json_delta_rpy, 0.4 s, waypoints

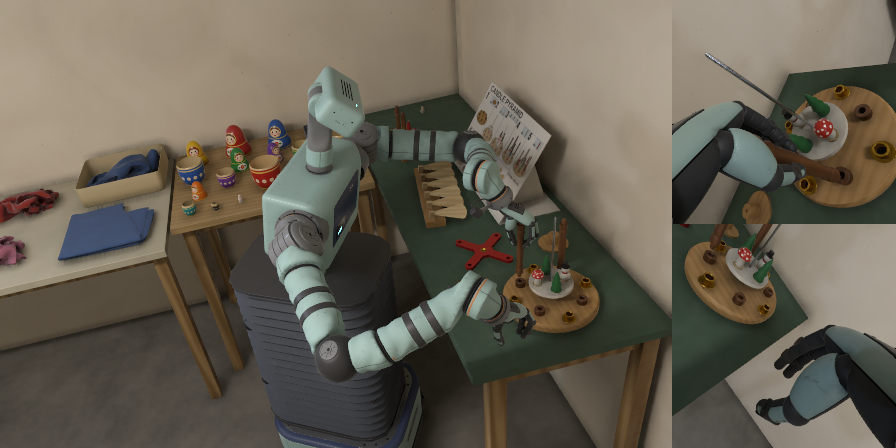R 574 -274 942, -1 0 -100, 72 70 0, 35, tips 12 15 104, 18 63 106, 4 63 105. L 559 21 959, -3 1 -100, -100 -1 3, 11, tips 13 -27 104, 17 -52 105, 3 -51 106. Base. Camera 674 -1178 1897, -37 74 -57, 93 34 -16

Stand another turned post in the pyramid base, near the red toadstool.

{"right": {"position": {"x": -0.3, "y": 0.6, "z": 0.4}, "rotation": {"roll": -0.1, "pitch": 0.0, "yaw": 0.0}, "thumb": {"thumb_x": 0.0, "thumb_y": 0.1, "thumb_z": 0.0}, "index": {"index_x": 0.0, "index_y": 0.1, "index_z": 0.0}, "middle": {"middle_x": 0.0, "middle_y": 0.1, "middle_z": 0.0}}, "left": {"position": {"x": 2.9, "y": -4.4, "z": -4.7}, "rotation": {"roll": -0.2, "pitch": -0.4, "yaw": 0.0}, "grip": 0.00, "thumb": {"thumb_x": 0.9, "thumb_y": -13.0, "thumb_z": -4.0}, "index": {"index_x": -0.5, "index_y": 8.3, "index_z": -2.7}, "middle": {"middle_x": 0.5, "middle_y": 4.9, "middle_z": -2.0}}, "base": {"forward": 0.0, "left": -0.1, "turn_left": 0.0}}
